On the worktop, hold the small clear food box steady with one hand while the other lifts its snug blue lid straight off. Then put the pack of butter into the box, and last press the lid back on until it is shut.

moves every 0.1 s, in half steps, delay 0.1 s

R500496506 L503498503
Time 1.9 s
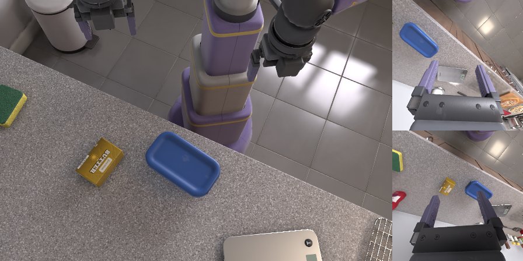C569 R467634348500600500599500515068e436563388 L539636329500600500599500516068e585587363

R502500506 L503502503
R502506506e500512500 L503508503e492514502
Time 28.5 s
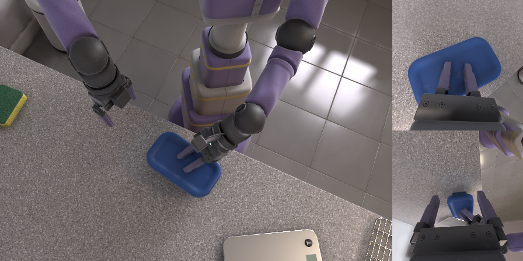C569 R466677329514598490557500582068e436615382 L500693303428560465457501590023e562661368

hold
hold
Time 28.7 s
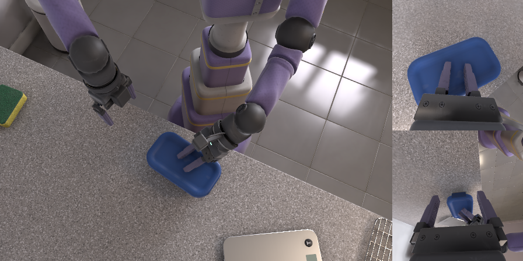C569 R466677330514598490557500582068e436616382 L500693303427559465457501590023e561660368

hold
hold
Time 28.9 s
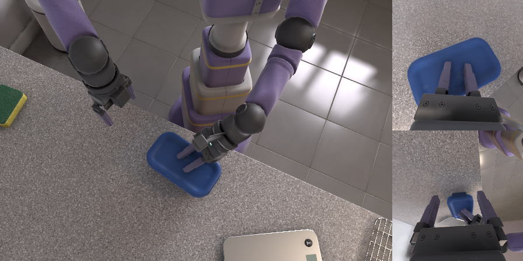C569 R466677329514598490557500582068e436616382 L499693303427559465457501590023e561660368

L504516505
L505498505504500493540
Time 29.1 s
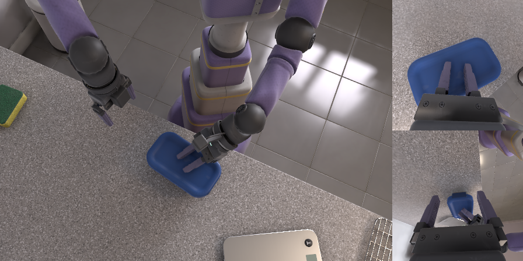C569 R466677329514598490557500582068e436616382 L500693303427559465457500590023e561660368

L505468505503500495540
L508438512501500498540
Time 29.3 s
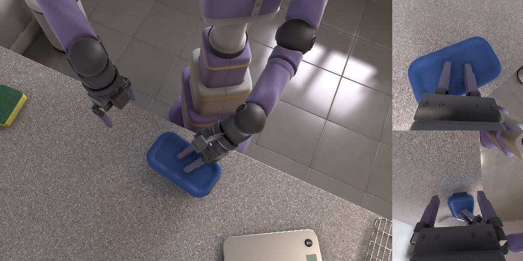C569 R465678328515598490557500582068e436616382 L500692303428561466457500590023e562661368

R505494509 L520432534500500500540e530510504
L533438553500500500528
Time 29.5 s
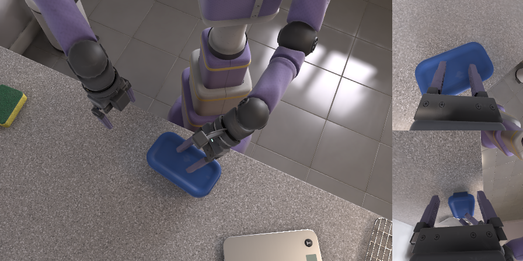C569 R466678328515598490557500582068e436615382 L501684304429561466457500590048e564662368

L543440565
L545442566
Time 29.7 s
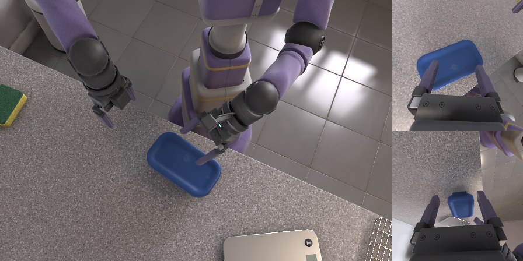C569 R466677329514598490557500582068e436614383 L505678310429561466456500590068e569664370

L535456553500502500500e519516518
L522472533e498512515
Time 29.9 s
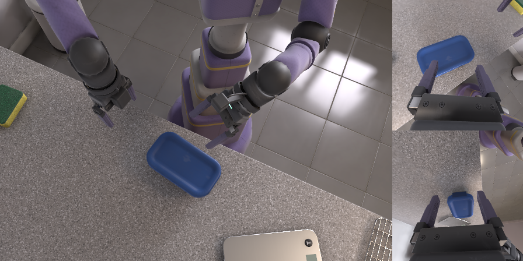C569 R466677329514598490557500582068e436614383 L508673316429561466456500590068e573667373

L509486518
hold
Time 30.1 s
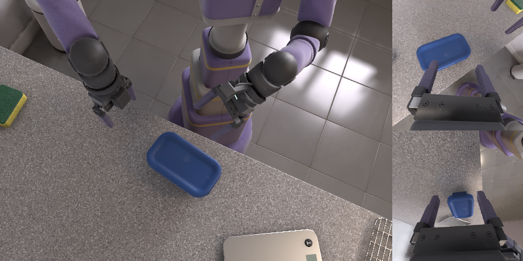C569 R466677328515598490557500582068e436615382 L511669320429561466457500590068e573669375

L503498503
hold
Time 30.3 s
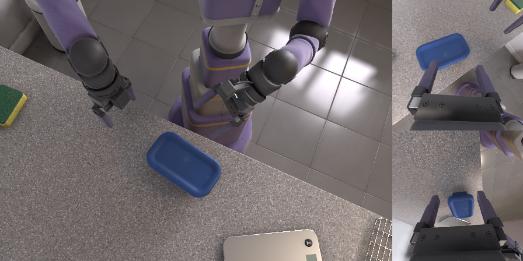C569 R466677328514598490557500582068e436615382 L511669320429561466457500590068e573669376

hold
hold
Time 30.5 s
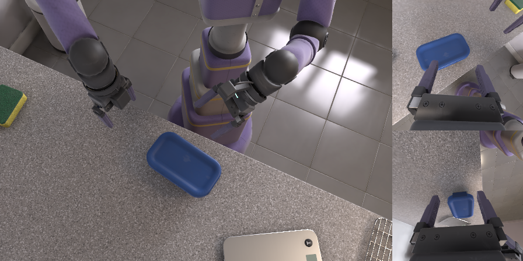C569 R466677328514598490557500582068e436615382 L511669320429561466457500590068e573669376

hold
hold
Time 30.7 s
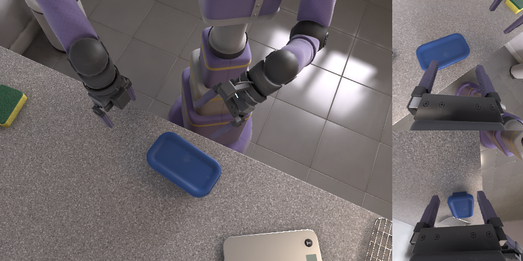C569 R466677328514598490557500582068e436614382 L511669320429561466457500590068e573669376

hold
hold
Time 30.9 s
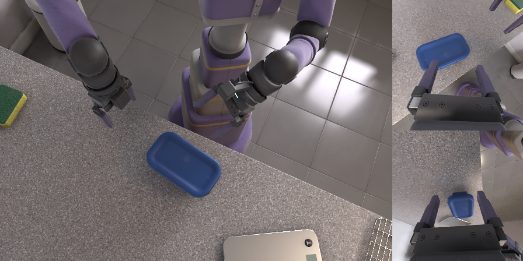C569 R466677328514598490557500582068e436614382 L511669320429561466457500590068e573669376

hold
hold
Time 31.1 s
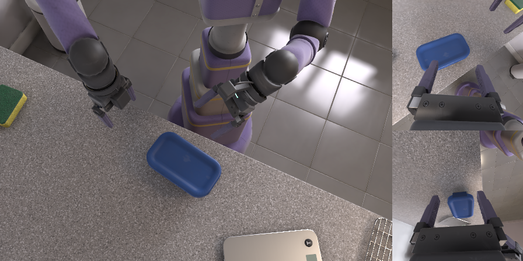C569 R466677328514598490557500582068e436614382 L511669320429561466457500590068e573669376

done
